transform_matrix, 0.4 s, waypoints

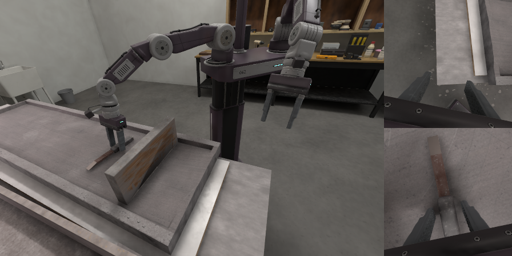R 152 -738 71, 10 -13 -99, -79 -62 0, 54. L 471 -195 224, 22 -36 -91, -86 -51 0, 70. Camera 832 -608 540, -79 26 -56, 35 93 -7
right matrix: 0.611 -0.785 0.104 0.152 -0.773 -0.619 -0.134 -0.738 0.170 0.002 -0.985 0.071; gripper: 0.054
left matrix: 0.457 -0.863 0.216 0.471 -0.782 -0.506 -0.363 -0.195 0.423 -0.003 -0.906 0.224; gripper: 0.070

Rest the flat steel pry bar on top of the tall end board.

right matrix: 0.588 -0.802 0.107 0.153 -0.790 -0.597 -0.140 -0.742 0.176 -0.002 -0.984 0.071
